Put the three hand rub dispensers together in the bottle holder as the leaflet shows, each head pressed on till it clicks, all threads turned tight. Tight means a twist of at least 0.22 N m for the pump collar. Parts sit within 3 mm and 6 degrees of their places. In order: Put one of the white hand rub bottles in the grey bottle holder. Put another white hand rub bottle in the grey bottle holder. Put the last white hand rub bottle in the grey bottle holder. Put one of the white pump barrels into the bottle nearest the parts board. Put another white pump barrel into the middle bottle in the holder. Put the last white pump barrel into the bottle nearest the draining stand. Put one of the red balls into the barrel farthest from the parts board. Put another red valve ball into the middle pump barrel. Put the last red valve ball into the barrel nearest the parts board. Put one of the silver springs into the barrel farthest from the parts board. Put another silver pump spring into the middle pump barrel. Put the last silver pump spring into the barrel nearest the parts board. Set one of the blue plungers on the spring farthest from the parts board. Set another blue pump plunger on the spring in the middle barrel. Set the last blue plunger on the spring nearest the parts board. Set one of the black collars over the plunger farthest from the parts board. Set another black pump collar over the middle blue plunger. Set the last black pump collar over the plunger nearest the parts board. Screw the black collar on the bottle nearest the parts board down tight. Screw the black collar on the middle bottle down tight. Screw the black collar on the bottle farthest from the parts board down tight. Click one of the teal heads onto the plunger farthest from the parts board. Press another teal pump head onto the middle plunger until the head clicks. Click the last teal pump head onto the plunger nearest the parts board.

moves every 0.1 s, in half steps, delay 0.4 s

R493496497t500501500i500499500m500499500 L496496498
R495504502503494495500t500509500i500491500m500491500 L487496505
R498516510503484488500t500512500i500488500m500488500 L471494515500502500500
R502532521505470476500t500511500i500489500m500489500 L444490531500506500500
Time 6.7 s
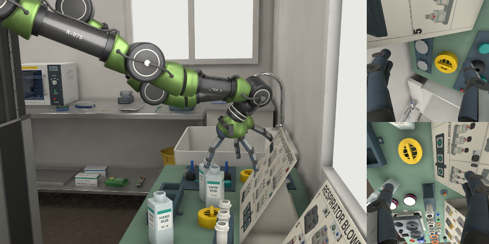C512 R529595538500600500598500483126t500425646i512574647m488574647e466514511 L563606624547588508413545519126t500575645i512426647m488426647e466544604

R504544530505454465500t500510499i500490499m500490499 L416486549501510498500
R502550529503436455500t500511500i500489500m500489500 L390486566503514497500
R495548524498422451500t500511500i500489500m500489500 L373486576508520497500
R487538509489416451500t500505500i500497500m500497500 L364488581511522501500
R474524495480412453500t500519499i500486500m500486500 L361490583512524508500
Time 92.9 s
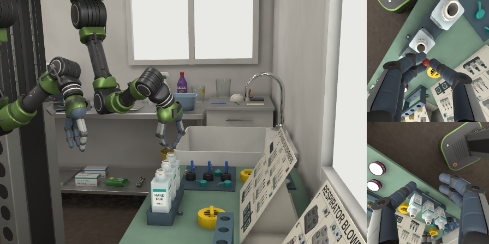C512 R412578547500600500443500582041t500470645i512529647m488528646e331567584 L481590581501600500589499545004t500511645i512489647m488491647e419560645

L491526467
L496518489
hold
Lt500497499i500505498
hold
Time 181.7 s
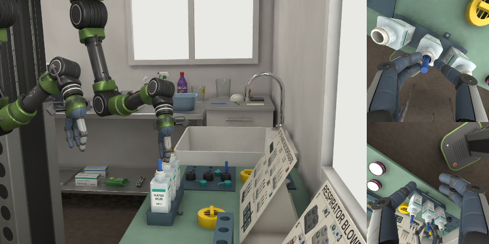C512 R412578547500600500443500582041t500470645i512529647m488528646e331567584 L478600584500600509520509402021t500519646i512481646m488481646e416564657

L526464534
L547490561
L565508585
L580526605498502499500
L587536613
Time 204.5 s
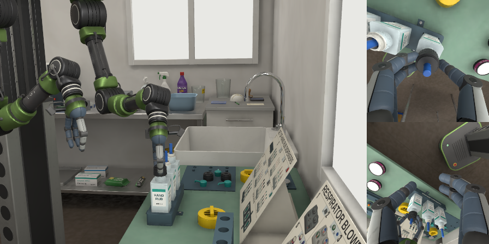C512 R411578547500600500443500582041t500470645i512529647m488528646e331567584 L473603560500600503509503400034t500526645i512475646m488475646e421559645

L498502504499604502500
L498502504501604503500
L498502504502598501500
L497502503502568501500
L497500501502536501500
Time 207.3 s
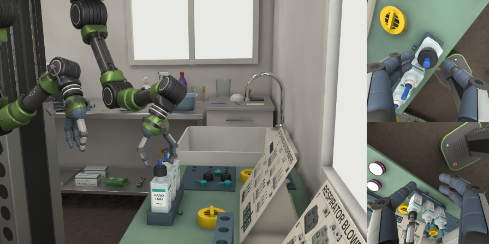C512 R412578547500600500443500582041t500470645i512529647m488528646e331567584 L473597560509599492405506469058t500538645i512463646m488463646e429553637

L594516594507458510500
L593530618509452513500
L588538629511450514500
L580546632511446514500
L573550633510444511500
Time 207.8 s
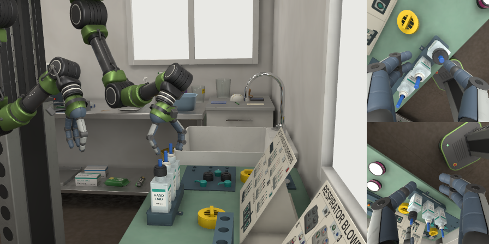C512 R412578547500600500443500582041t500470645i512529647m488528646e331567584 L482587565512599489411506455058t500538645i512463646m488463646e433552639

L568554635507438508500
L563558637505436504500
L557562639501434503500
L553564639500434500500
L547568638500436500500
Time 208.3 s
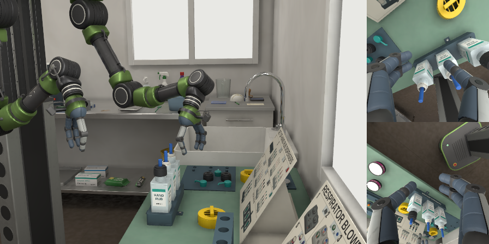C512 R412578547500600500443500582041t500470645i512529647m488528646e331567584 L502596592504600499434502425058t500538645i512463646m488463646e439554651

L540572637500440500500
L530576631501448498500
L521574622501456498500
L510564599503468499500
L502552573503482499500
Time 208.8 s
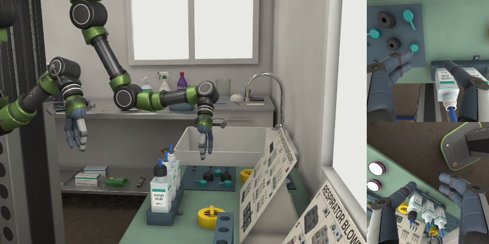C512 R412578547500600500443500582041t500470645i512529647m488528646e331567584 L515610622500600501478501403058t500538645i512463646m488463646e436558664

L496536547501492498500
L493524530
L493512515
hold
L497500501
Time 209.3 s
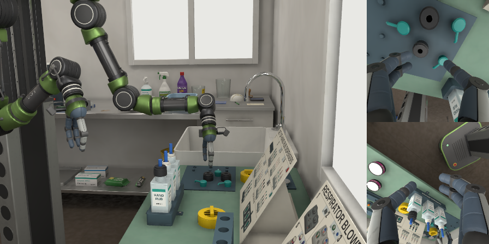C512 R412578547500600500443500582041t500470645i512529647m488528646e331567584 L519625646499600501508501400058t500538645i512463646m488463646e433561672

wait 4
L498496499
hold
hold
hold
L497516497502500501500t500496500i500503500m500503500
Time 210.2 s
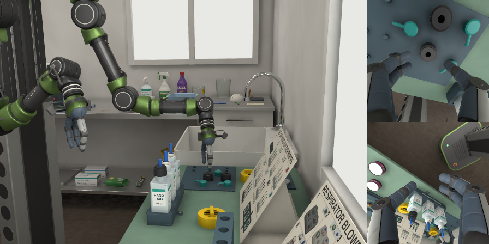C512 R412578547500600500443500582041t500470645i512529647m488528646e331567584 L519628650500600501509501400058t500538645i512463646m488463646e431561674

L497536497t500497500i500502500m500502500
L497554497i500503500m500503500
L496560498t500497500i500503500m500503500
L496550498t500491499i500507500m500507500
L497534501t500498500i500502500m500501500
Lt500501500i500499500
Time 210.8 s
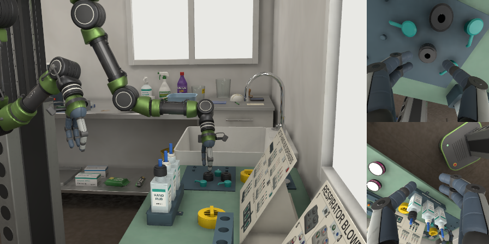C512 R412578547500600500443500582041t500470645i512529647m488528646e331567584 L519632649499600502509502400054t500536645i512465646m488465646e432561673

L497506501
L498500499
hold
hold
Lt500496500i500504500m500504500
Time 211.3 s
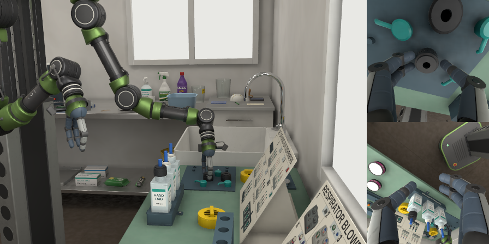C512 R412578547500600500443500582041t500470645i512529647m488528646e331567584 L519641649499600502509502400048t500532645i512468646m488468646e434560673

Li500505500
Lm500504500
Lt500496500i500505500m500504500
Lt500496500i500505500m500504500
Lt500496500m500504500
Lt500496500i500505500m500504500
Lt500501500i500499500m500504500
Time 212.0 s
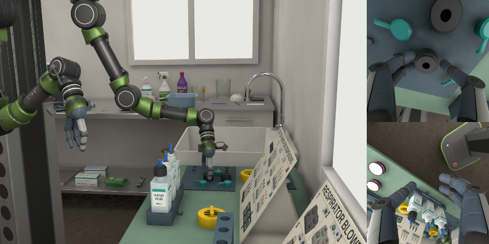C512 R412578547500600500443500582041t500470645i512529647m488528646e331567584 L519641649499600502509502400043t500530645i512470646m488470646e435560673

Lt500497500i500502500m500502500
Lt500492498i500506499m500505499
Lt500486496i500510497m500508498
Lt500489497i500508498m500507498
L497496501t500489497i500509498m500509498
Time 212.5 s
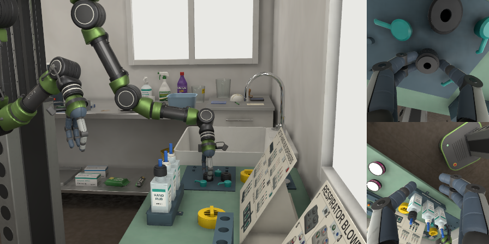C512 R412578547500600500443500582041t500470645i512529647m488528646e331567584 L519641649500600502509502400037t500528645i512474647m488474647e435560673

L497480501i500509498
L495458497t500489497i500510498m500510498
L486426483500498500500
L473402463500496500500t500488497
L458382443500492500500i500510497m500510497
L447374427500490500500
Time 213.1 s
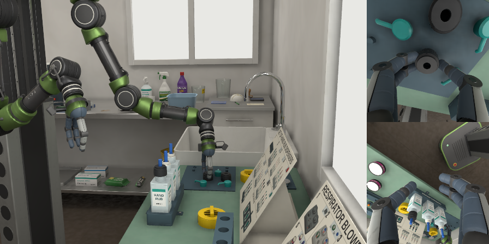C512 R412578547500600500443500582041t500470645i512529647m488528646e331567584 L518639649499600502509502400034t500526645i512475647m488475647e434560673

L437374416500488500500
L432378407500488500500
L427386400499486502500
L425392395499484502500
L421400393499484502500
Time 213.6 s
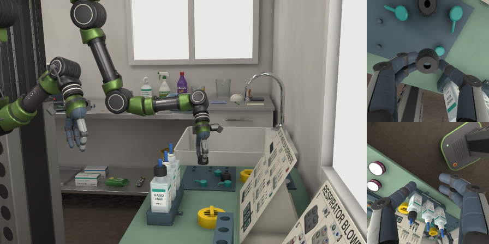C512 R412578547500600500443500582041t500470645i512529647m488528646e331567584 L512617639500600502514502401033t500526645i512475647m488475646e425563672

L419408388500484500500
L415418382500484500500
L413432379499486502500
L410452375497486501500
L412474380497488501500
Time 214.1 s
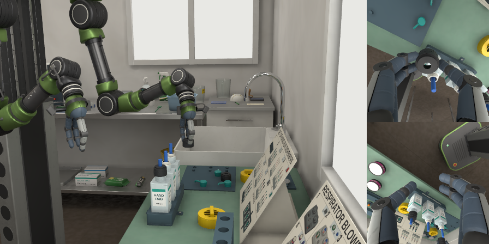C512 R412578547500600500443500582041t500470645i512529647m488528646e331567584 L496593617500600503525503403033t500526645i512476647m488475646e418565667

L425500400
L443518423500494500500
L464526453
L480522476
L491514491
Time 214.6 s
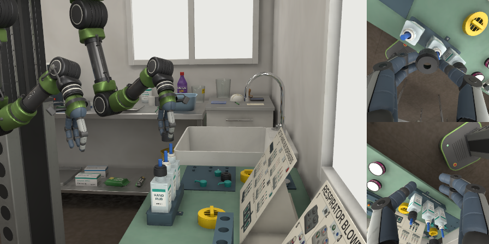C512 R412578547500600500443500582041t500470645i512529647m488528646e331567584 L477582590499600502535502406033t500526645i512476646m488475646e416564660

L496506498497500501500
hold
hold
hold
hold
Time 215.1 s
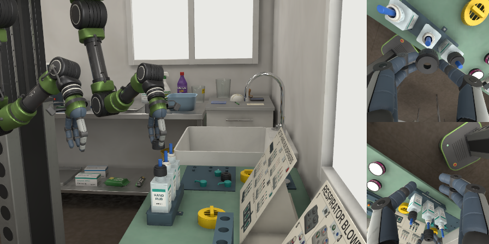C512 R412578547500600500443500582041t500470645i512529647m488528646e331567584 L471586582499600503537503407033t500526645i512476646m488475646e414564657

hold
L498500504
hold
hold
L499498502
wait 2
L508498506
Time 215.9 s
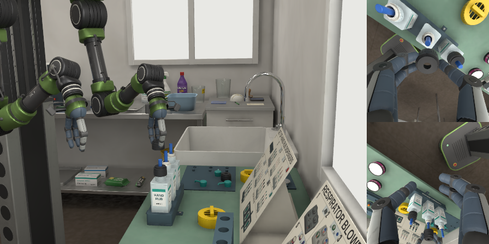C512 R412578547500600500443500582041t500470645i512529647m488528646e331567584 L471586582499600502537502407033t500526645i512476646m488475646e414564657

L517500510501500498500
L526504516
L527510517
L523520513
L516528509
L506532505501500498500
L500532504
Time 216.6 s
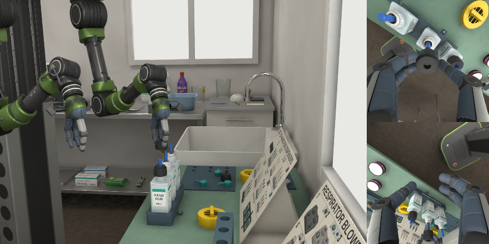C512 R412578547500600500443500582041t500470645i512529647m488528646e331567584 L474587583499600502537502407033t500526645i512476646m488475646e414564657

L497526501
L497522501
L499518502
L499516502
L499516502
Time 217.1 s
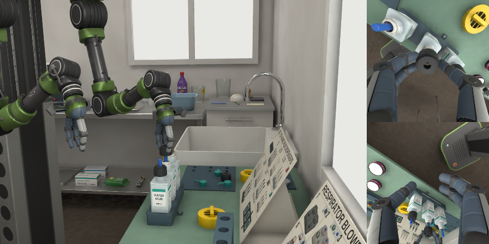C512 R412578547500600500443500582041t500470645i512529647m488528646e331567584 L477592585500600503537502407033t500526645i512476646m488475646e414564658

L497520501
L497522503
L497524501
L499520502
L499516502500506500500
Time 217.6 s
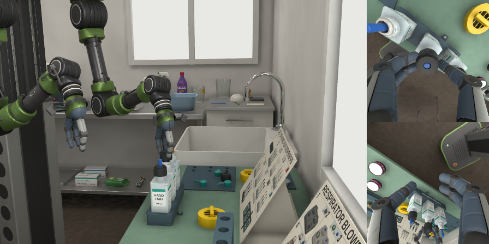C512 R412578547500600500443500582041t500470645i512529647m488528646e331567584 L477597585500600503537502407033t500526645i512476646m488475646e413565659

L499510502500538500500
L499506502500576500500
L499502502500604500500
L499502502499614502500
L499502502499616502500
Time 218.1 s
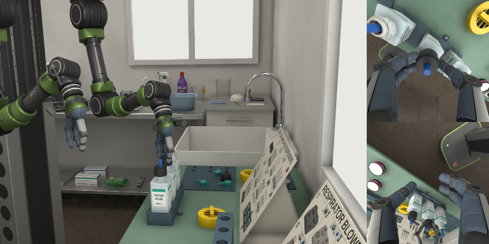C512 R412578547500600500443500582041t500470645i512529647m488528646e331567584 L477602585500600503534503406033t500526645i512476646m488475646e413565660

L499502502499616502500
L499502502499616502500
L499502502499610502500
L499502502501578503500
L499502502502542501500
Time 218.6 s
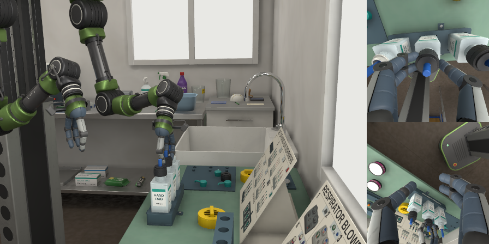C512 R411578547500600500443500582041t500470645i512529647m488528646e331567584 L477602585502600502460503409033t500526645i512476646m488475646e419563657

hold
hold
hold
Lt500491498i500507499m500508498
Lt500497499i500502499m500503499
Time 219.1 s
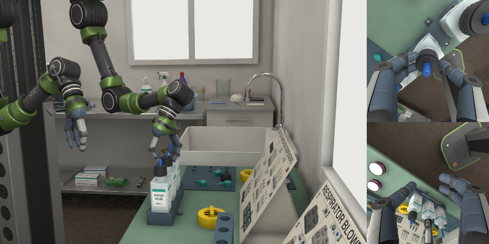C512 R412578547500600500443500582041t500470645i512529647m488528646e331567584 L477602585502600500415502448033t500526645i512476646m488475646e427559650

Lt500501500i500499500m500499500
Lt500502500i500498500m500498500
Lt500503500i500497500m500497500
Lt500504500i500496500m500496500
Lt500511500i500489500m500489500
Lm500491500
Lt500506500
hold
L497496501498498499500
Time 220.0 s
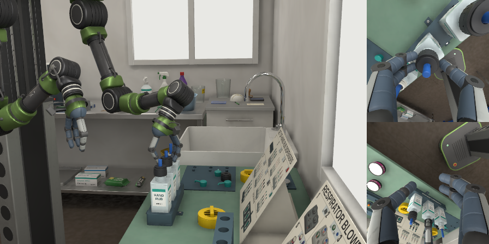C512 R412578547500600500443500582041t500470645i512529647m488528646e331567584 L477603585502600501414502449040t500530645i512473646m488472646e427559650

L497482503492492494500
L497464503485486489500
L496444505483482488500
L498432504483484488500
L504432500484488491500
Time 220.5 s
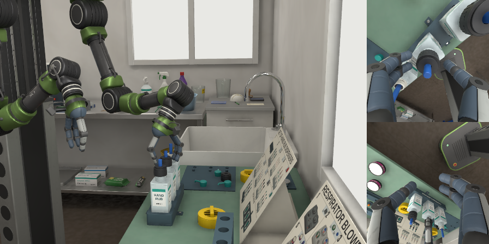C512 R412578547500600500443500582041t500470645i512529647m488528646e331567584 L477603585502600501415502448058t500538645i512463646m488463646e427559650

L515442496485494489500
L539462500484508477500
L565480512483522461500
L581500530486540443500
L580514546494554431500
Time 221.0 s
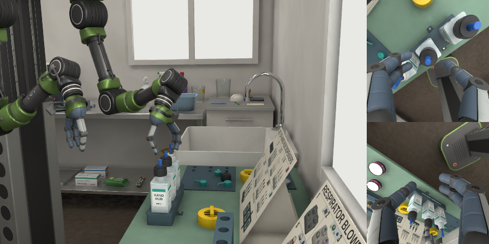C512 R411578547500600500443500582041t500470645i512529647m488528646e331567584 L477592585511599490421503439058t500538645i512463646m488463646e423562655

L572522553507566428500
L563524551521572430500
L555524547533578438500
L550524545540582446500
L546524543548584454500
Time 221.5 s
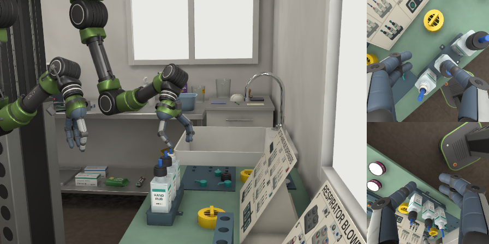C512 R412578547500600500443500582041t500470645i512529647m488528646e331567584 L491588588536590475414522454058t500538645i512463646m488463646e421563659

L544524544551584460500
L542522543554584468500
L543524546556586475500
L543524546558586483500
L546528549563584492500
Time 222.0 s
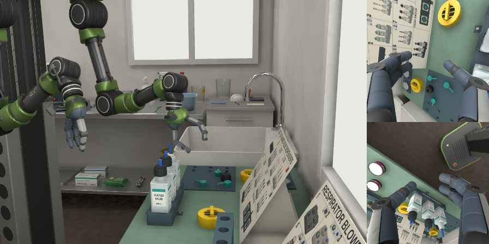C512 R412578547500600500443500582041t500470645i512529647m488528646e331567584 L505593598556575465424564514058t500538645i512463646m488463646e418564662

L549528551565582503500
L552532555568580516500
L557538563566578528500
L561546572563576535500
L564556586553580538500
